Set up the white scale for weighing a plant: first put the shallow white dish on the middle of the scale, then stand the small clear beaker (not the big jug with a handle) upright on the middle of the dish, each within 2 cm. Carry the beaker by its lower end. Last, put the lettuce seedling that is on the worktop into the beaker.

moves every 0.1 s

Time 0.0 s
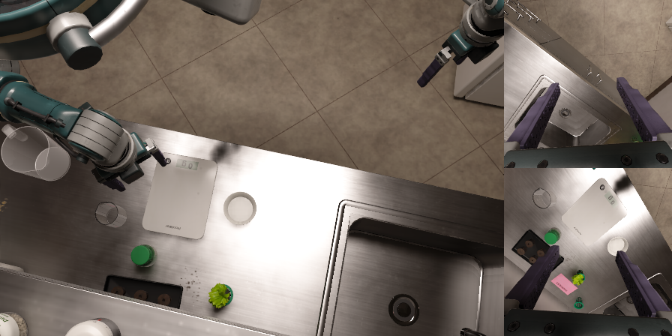C576 R450691294500600500585500553080e403636323 L597687344500600500585500553080e583626398

hold
R500502500 L500502500
R500506500e500506500 L500506500e500506500
R500511500e500512500 L500511500e500512500
R500517500e500518500 L500517500e500518500
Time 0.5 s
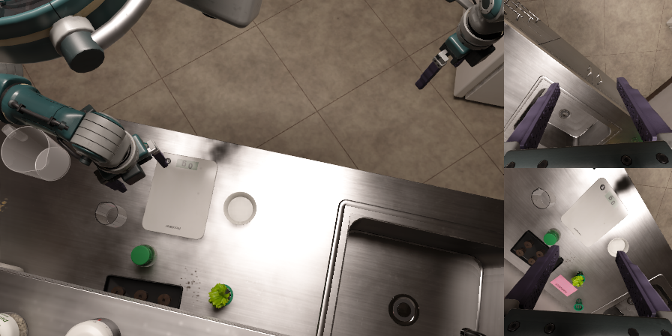C576 R450693294500600500585500553080e403638323 L597689344500600500585500553080e583628398

R500521500e500521500 L500521500e500521500
R500526500e500524501 L500527500e500524500
R500527500e500524501 L500528500e500524500
R500525500e500523500 L500525500e500524500
R500524500e500523500 L500523500e500524500
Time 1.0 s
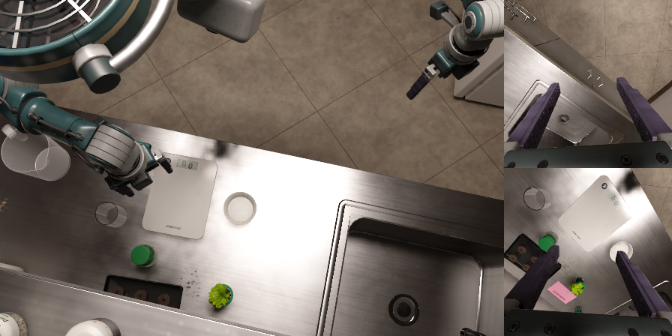C576 R450706294500600500585500553080e403650323 L597702344500600500585500553080e583640398

R500523500e500523500 L500523500e500524500
R500523500e500523500 L500523500e500523500
R500523500e500523500 L500522500e500522500
R500523500e500523500 L500523500e500522500
R500523500e500523500 L500523500e500523500
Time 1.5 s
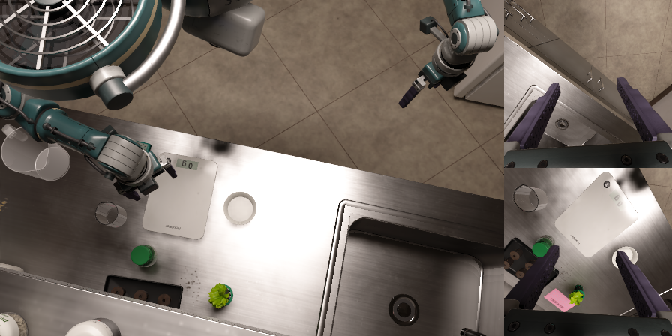C576 R450719294500600500585500553080e403662323 L597715344500600500585500553080e583652398

R500523500e500523500 L500523500e500523500
R500522500e500522500 L500522500e500522500
R500521500e500522500 L500521500e500522500
R500521500e500522500 L501521500e500522500
R500522500e500522500 L500522500e500522500
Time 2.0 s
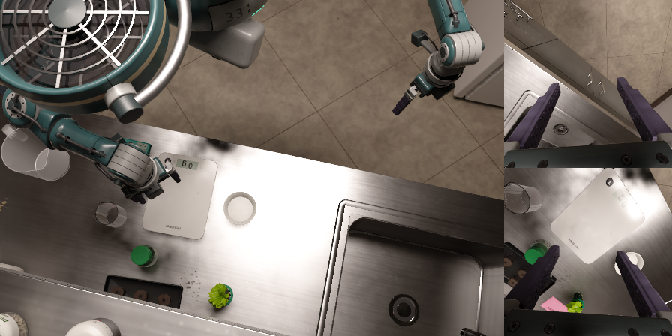C576 R450730294500600500585500553080e403673323 L597726345500600500585500553080e583663398

R500521500e500521500 L500521500e500521500
R500521500e500521500 L500520500e500521500
R500520500e500521500 L500520500e500521500
R500517500e500520499 L500517500e501519500
R500511500e500516498 L500512500e501515500
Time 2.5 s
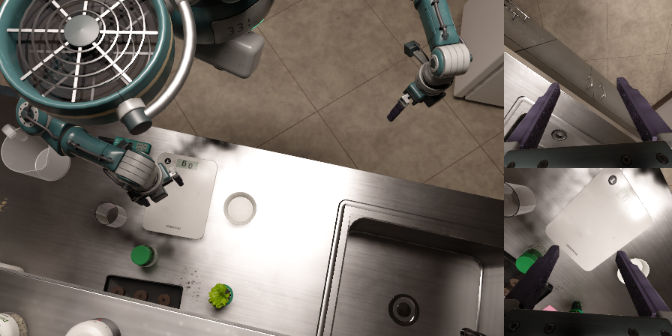C576 R450740294500600500585500553080e403684323 L597736344500600500585500553080e583674398

R500506500
hold
hold
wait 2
R500500500
R504502501499498500460
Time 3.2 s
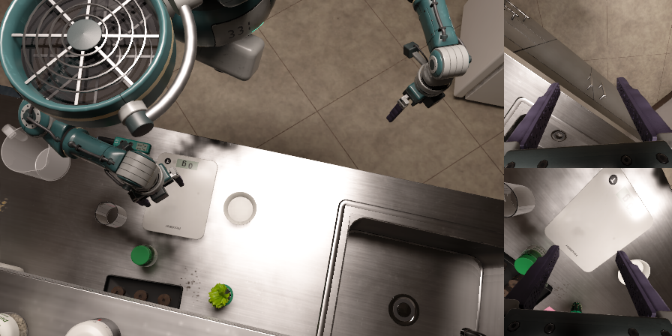C576 R450741294500600500585500553080e403686323 L597736344500600500585500553080e583676398

R513507503497495501460
R525513505495490503460
R537519507492485504500
R546522508490481504460
R550524510489480505460
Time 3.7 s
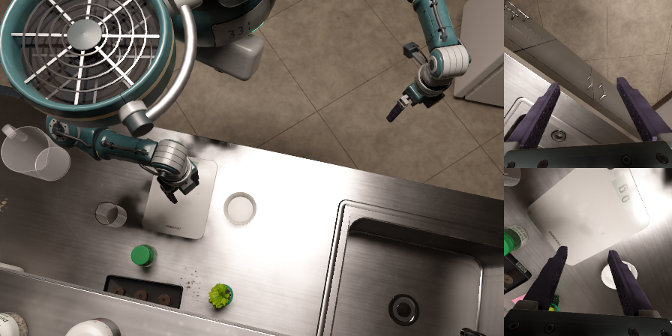C576 R464748297496599489572511569052e415696321 L597737344500600500585500553080e583676398

R551524510489480506467
R550524510490480507500
R549523510490480508500
R547522509491481509500
R542520509492483508500
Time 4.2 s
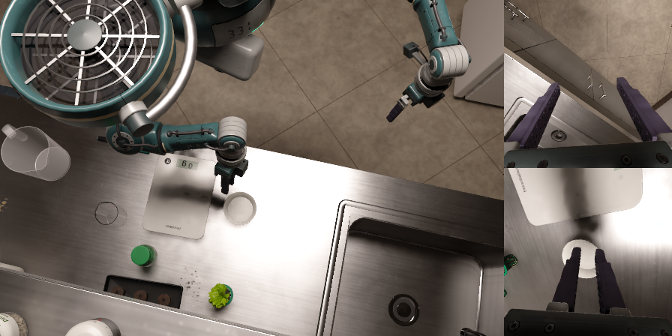C576 R489760301489595470542532585019e440706322 L597737345500600500585500553080e583676398

R532515506494487506500
R521510504496492503500
R510505502498496501500
hold
hold
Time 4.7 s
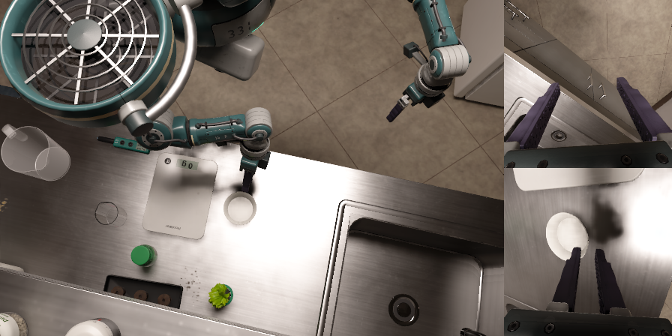C576 R499764303488592462528540587019e451707324 L597737345500600500585500553080e583676398

hold
hold
R498508497
R497515493
R497518492
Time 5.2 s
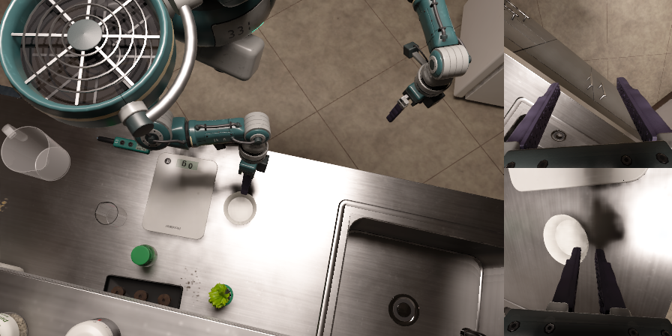C576 R498768301488592462528540587019e450707324 L597737345500600500585500553080e583676398

R498517492
R498515494
R498513495
R499508497
hold
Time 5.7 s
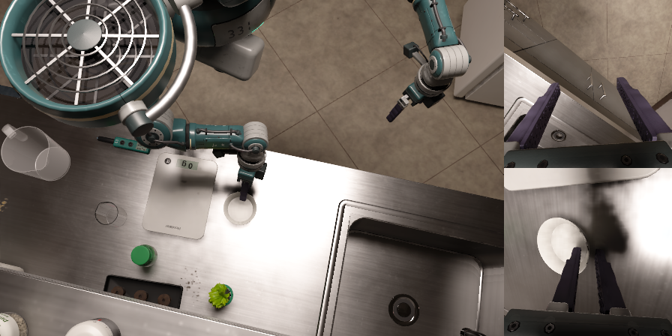C576 R497774299488592462528540587019e450708325 L597737344500600500585500553080e583676398

hold
hold
R500500500500500500497
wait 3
R500500500500500500497
hold
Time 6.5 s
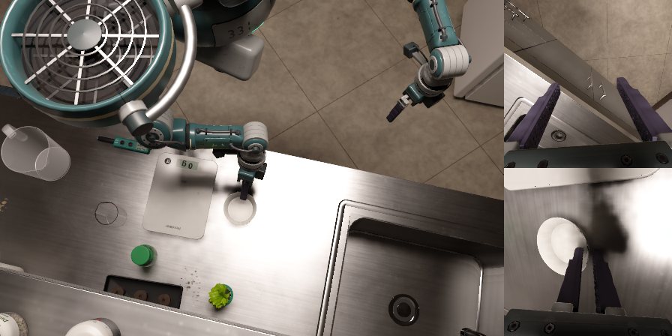C576 R497774299488592462528540587013e450708325 L597737344500600500585500553080e583676398

R500500500500500500497
hold
R500500500500500500497
hold
R500500500500500500497
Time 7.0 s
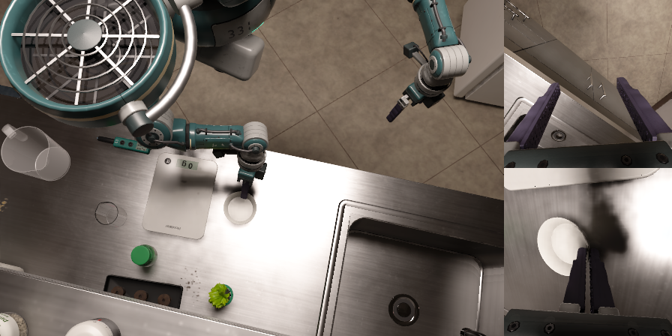C576 R497774299488592462528540587005e450708325 L597737344500600500585500553080e583676398

hold
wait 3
R500500500500500500507
R497495501
R492485502500501500500
R481477504500502500500
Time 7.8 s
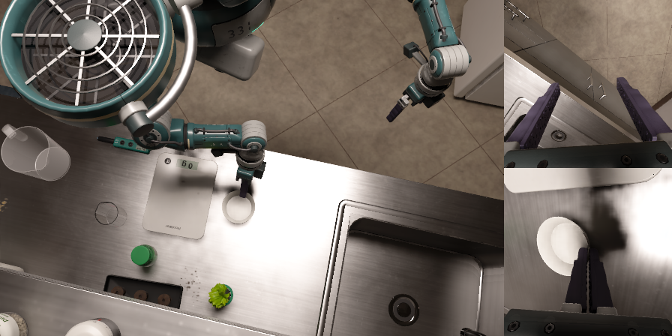C576 R496772299488592462528540587003e448708324 L597737345500600500585500553080e583676398

R467476507500504500500
R453481510500505501500
R445489512500507501500
R443496512500508501500
R444500511500508501500
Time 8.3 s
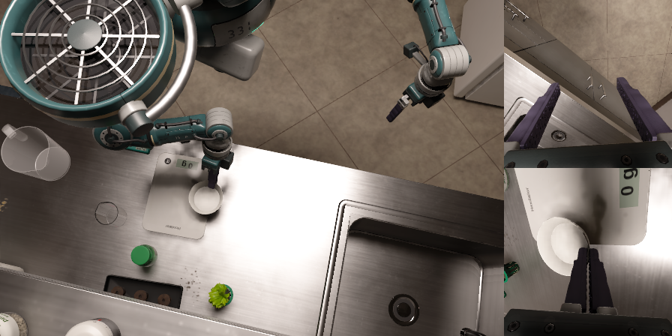C576 R474764304485592463537540584003e427706324 L597737345500600500585500553080e583676398

R453505510500507501500
R466510507500505500500e474489503
R481513504500503500500
R491514501
R498511501
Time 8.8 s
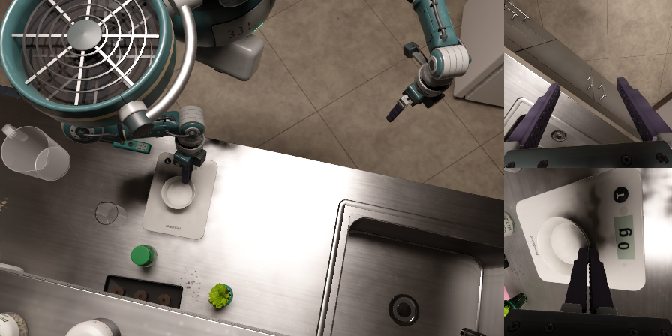C576 R458768307482592464543540581003e415702326 L597737345500600500585500553080e583676398

hold
hold
hold
R500500500500500500514
hold
hold
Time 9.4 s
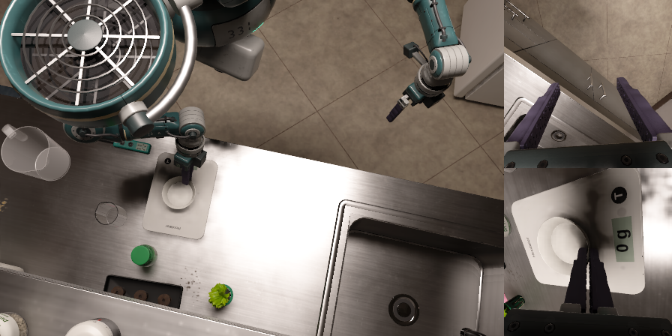C576 R458770308482592464543540581008e415702327 L597737345500600500585500553080e583676398

hold
hold
hold
R501494502
R502483506500498501500
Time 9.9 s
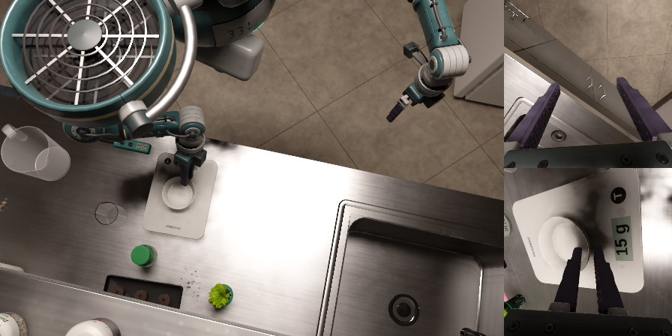C576 R459768308482592464543540581017e415702327 L597737345500600500585500553080e583676398

R496477510498492503540
R485477512495482506540
R475481513492474508540
R471486510491470510540
R470491508490469512540
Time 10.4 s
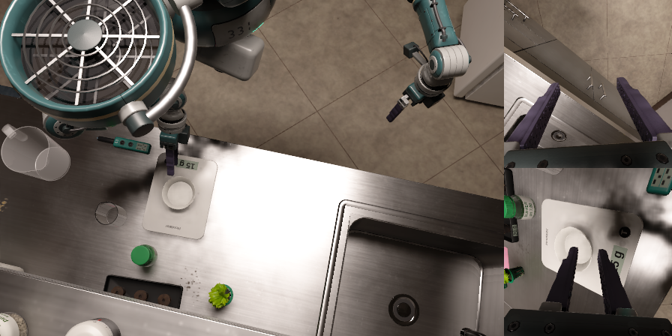C576 R449758314487585448504553585032e407696327 L597737344500600500585500553080e583676398

R469494505490469514540
R469496502489470515540
R470496499488471516500
R471498498487472517500
R472499495486473518500
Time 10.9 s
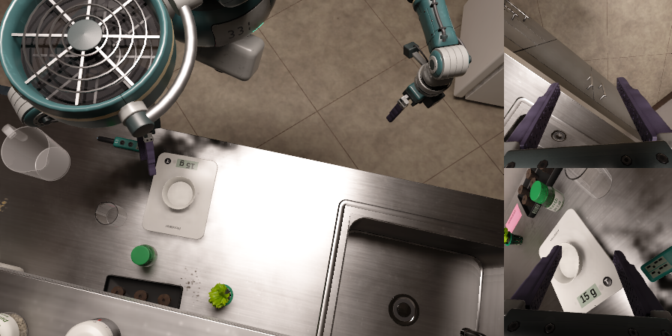C576 R434757314498570428449561561076e397686330 L597737345500600500585500553080e583676398

R473501492486474519500
R473502490485475520500
R474504488485477521500
R474506486484478522500
R475508484483480523500
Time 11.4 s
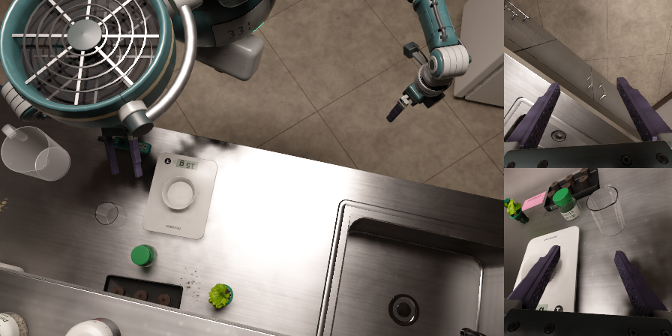C576 R420759309509550414411544515076e395684332 L597737344500600500585500553080e583676398

R475509481482481524500
R476510480482484524500
R477511479483485523500
R481510482486488520500
R486507485489491515500
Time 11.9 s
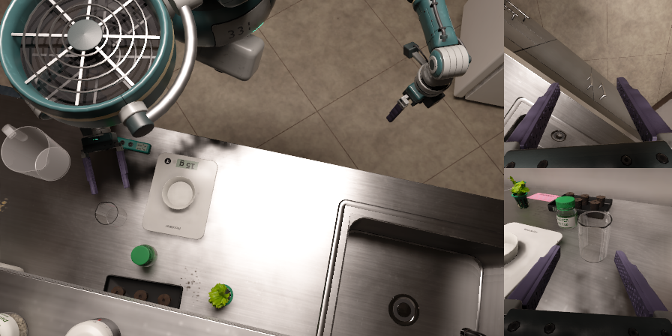C576 R409764299519529406402507482076e398693337 L597737344500600500585500553080e583676398

R491504491493495509500
R495502496
hold
R500500500500501501500
hold
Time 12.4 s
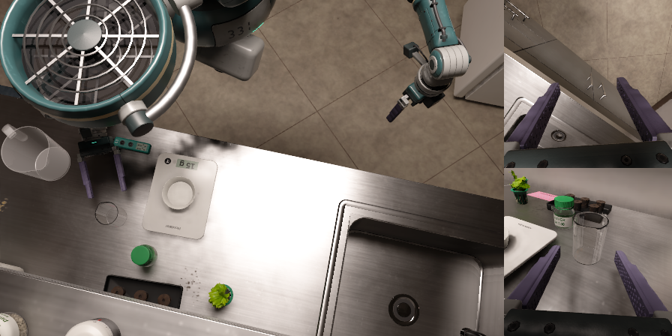C576 R408764298520526406402500479076e400696338 L597737344500600500585500553080e583676398

hold
R502506489
R504511478e510507494
R506513472
R506513473
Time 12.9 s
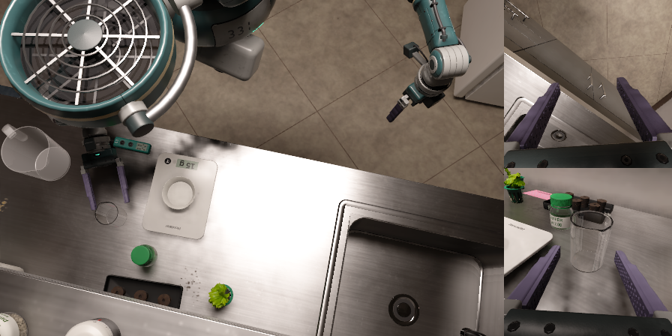C576 R409768289520526405402500479076e403698337 L597737344500600500585500553080e583676398

R505511477
R504508481
R502505489
hold
hold
hold
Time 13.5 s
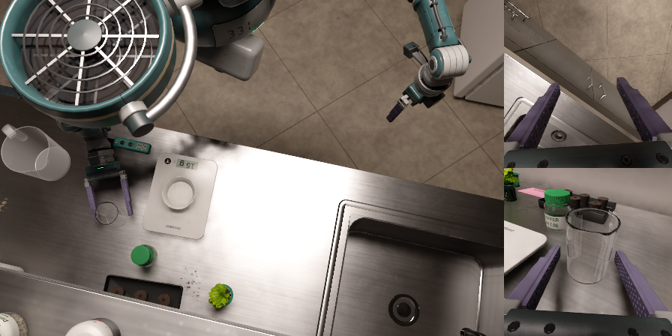C576 R411771283520526405402500479076e406701336 L597737345500600500585500553080e583676398

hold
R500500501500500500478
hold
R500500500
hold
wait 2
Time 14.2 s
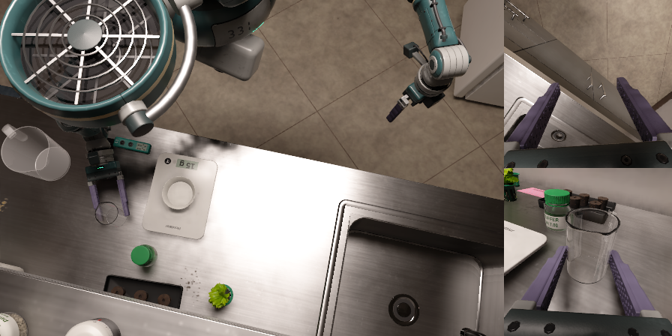C576 R411771283520526406402500479058e406701336 L597737344500600500585500553080e583676398

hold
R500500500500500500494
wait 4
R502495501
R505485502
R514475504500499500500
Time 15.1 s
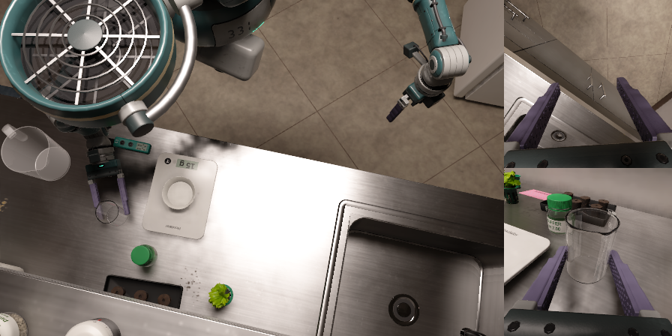C576 R412768283520526406402500479058e404698334 L597737345500600500585500553080e583676398

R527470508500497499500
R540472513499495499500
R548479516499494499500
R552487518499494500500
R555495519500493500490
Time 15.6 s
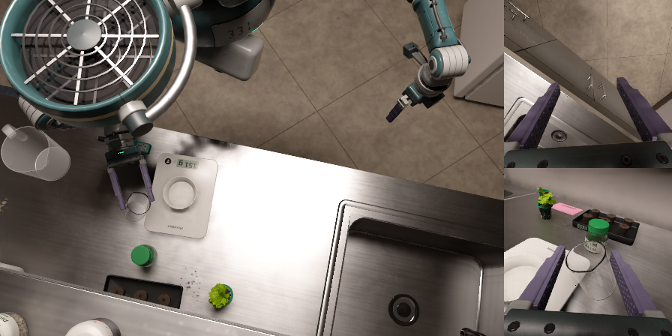C576 R433756290526525407404498472064e400690330 L597737344500600500585500553080e583676398

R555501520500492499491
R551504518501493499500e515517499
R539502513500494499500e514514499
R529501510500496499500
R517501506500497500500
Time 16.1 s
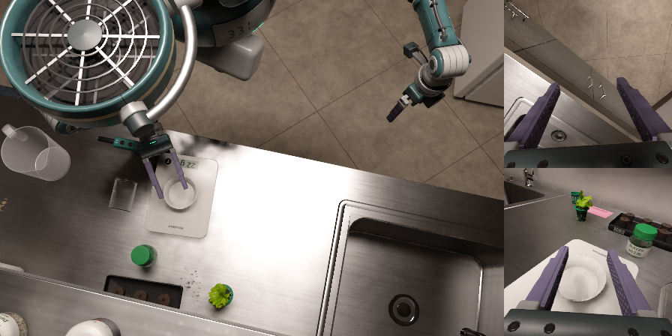C576 R453758297535526410407500463054e406697330 L597737345500600500585500553080e583676398

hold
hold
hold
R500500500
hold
